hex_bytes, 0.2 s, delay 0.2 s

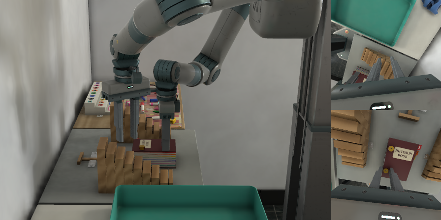R 6 679 1517, -1 100 0, -5 -1 100, 27. L -105 550 1293, -1 100 0, -84 0 -54, 34. Base. Camera 760, 0 34 94, 100 -1 0

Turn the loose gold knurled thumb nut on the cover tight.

7FC7FA7FB8168067AFCA2800800800800800800BC1800800800
